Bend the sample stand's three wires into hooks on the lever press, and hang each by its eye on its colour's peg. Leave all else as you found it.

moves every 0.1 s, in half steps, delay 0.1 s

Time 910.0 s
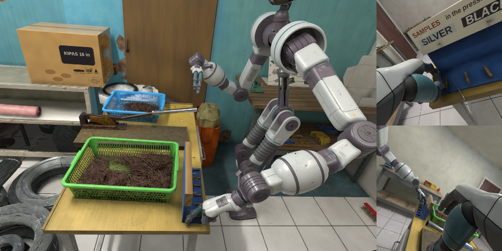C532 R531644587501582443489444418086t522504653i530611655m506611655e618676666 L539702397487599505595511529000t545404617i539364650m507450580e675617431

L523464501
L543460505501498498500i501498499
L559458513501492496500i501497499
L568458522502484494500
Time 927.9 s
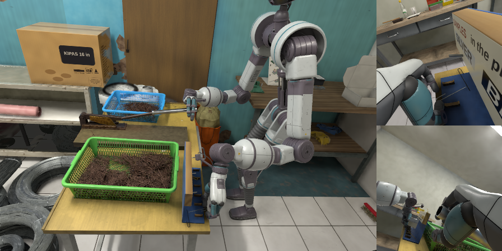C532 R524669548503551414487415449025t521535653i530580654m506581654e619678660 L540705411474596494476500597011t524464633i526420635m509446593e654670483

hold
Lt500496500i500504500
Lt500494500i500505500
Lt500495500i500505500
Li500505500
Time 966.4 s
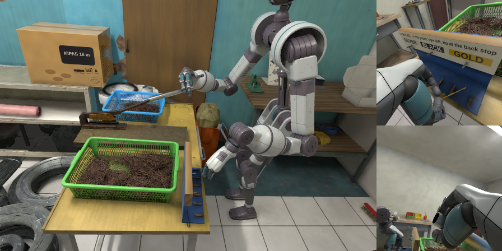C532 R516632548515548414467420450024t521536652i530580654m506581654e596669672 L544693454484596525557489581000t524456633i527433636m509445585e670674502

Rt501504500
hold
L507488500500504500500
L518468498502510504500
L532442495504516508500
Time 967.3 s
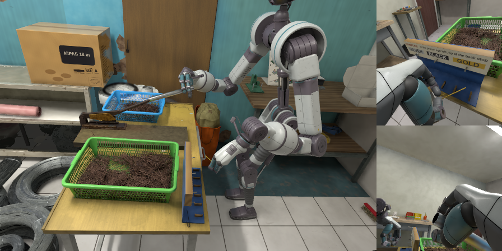C532 R516632548515548414467420450025t522535653i530580654m506581654e596669672 L552678453482593531569490571000t524456633i527433636m509445585e679669494

L481396528523524491500m500500499
L450408538522520486500t501496499i501503499m500500498
Rt500505500 L428422545516516487500i501504498m500500497
L411442546506514495500
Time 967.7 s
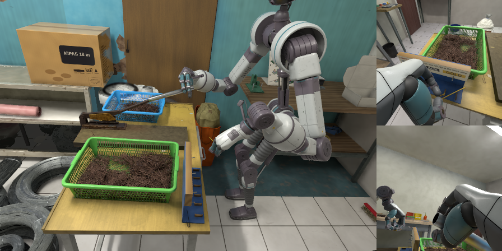C532 R516632548515548414467420450025t521535653i530580654m506581654e596669672 L550657459491589545580479557000t524456633i527433636m509445584e670664476

L399462545498512503500m500500498
Rt500506499 L394478542489510509500
L391486540487508513500
L388488540484506516500
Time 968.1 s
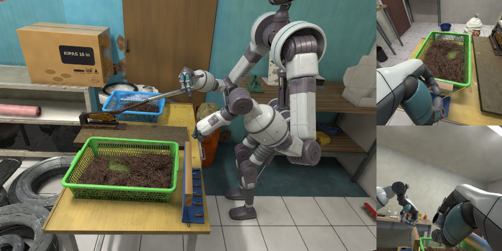C532 R516632548515548414467420450025t521535654i530580654m506581654e596669673 L531649468496589545584479550000t524456633i528433636m509445582e649661465

L388490540484506516500
L390490541483508518500
L390490541483508518500
Rt501505499 L390492541483506518500
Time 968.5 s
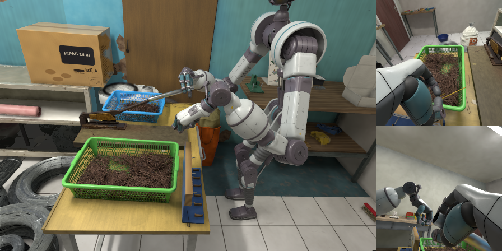C532 R516632548515548414467420450024t521536653i530580654m506581654e596669673 L508647476490593535588492546000t524456633i528433636m509445581e632659464

L390494541486506517500
L389500543486508517500
L389506546487508515500
L391512547488506514500
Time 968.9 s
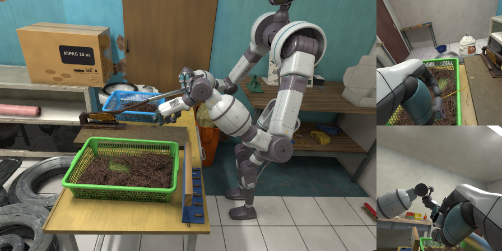C532 R516632548515548414467420450024t522536653i530580654m506581654e596669672 L486646484482595526591506542000t524456633i528433636m509445581e615658466

L394516546488506514500
Rt500504499 L394522546489508512500
L394528549492508512500
L396534550493508510500
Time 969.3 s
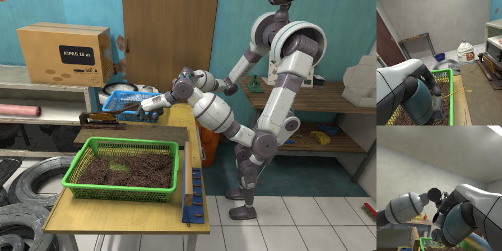C532 R516632548515548414467420450024t522536653i530580654m506581654e596669672 L464649493476595520592515536000t524456633i528433636m509445581e600658473

L400540551494506508500
L402544552496506507500
L404548553496506507500
Rt500504499 L405550551496508507500
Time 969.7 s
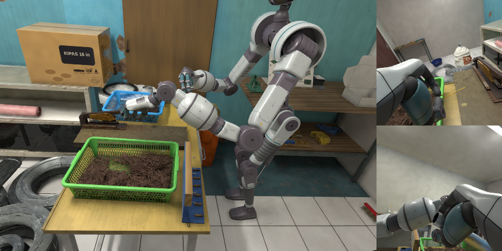C532 R516632548515548414467420449024t522536653i530580654m506581654e596669672 L444656502474595518593520531000t524456633i528433636m509445581e587656483

L405550551498508506500
L406552550498506506500
L407556548498506506500
R499498502 L415562539
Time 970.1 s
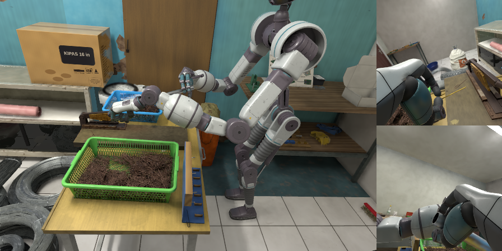C532 R516632548515548414467420449025t522535653i530580654m506581654e596669672 L425666512472594518594523525000t524456633i528433636m509445581e574653493

L427568525498502503500
L445564513
L459554506
L475534505
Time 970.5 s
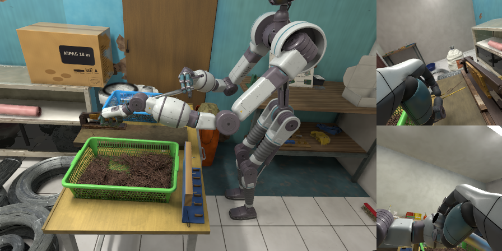C532 R516632548515548414467420450024t522535653i530580654m506581654e596669672 L410679518472594517594524523000t524456633i528433636m509445581e563648501

L489518502
Li500503499
Lt500497498i500502499m500500501
Lm500500502
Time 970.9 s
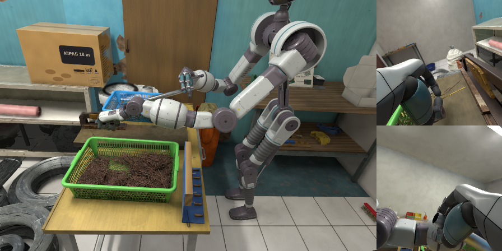C532 R516632548515548414467420450025t522535653i530580654m506581654e596669672 L406684518471594517594525523000t524456633i528433636m509445581e561646504

Rt499505499 L498502503500502500500m500500503
L492508512499506494500
Rt499505500 L484516520496510488500
Rt500505500 L475526534494514484500
